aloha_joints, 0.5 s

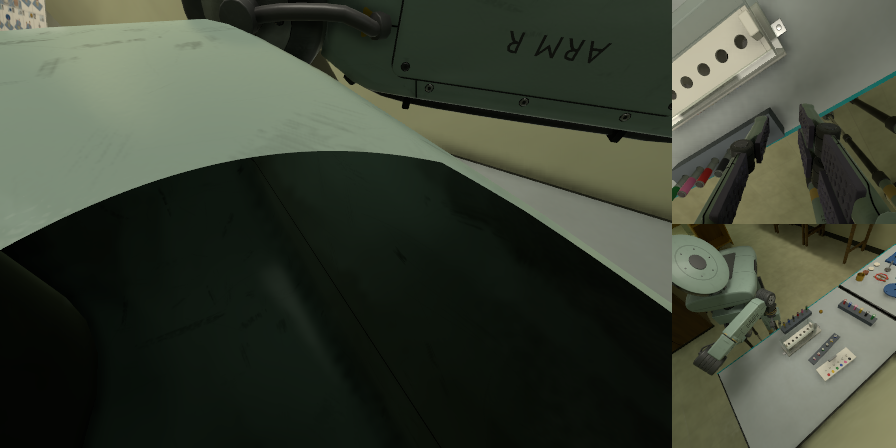R joints 7 124 -49 130 -38 93 139, 265 246 189, 0 -1 -100, -3 -100 1, 29. Torso joints 609. Base. Head 60 49. Camera 195 67 476, 33 57 -76, 87 -50 0
[0.130, 2.171, -0.861, 2.272, -0.669, 1.631, 2.428, 0.24, 0.609, 0.000, 0.000, 0.000, 1.047, 0.856]

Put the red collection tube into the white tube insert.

[-0.511, 2.040, -1.105, 2.058, -0.931, 1.718, 2.421, 0.24, 0.610, 0.000, 0.000, 0.000, 1.046, 0.856]
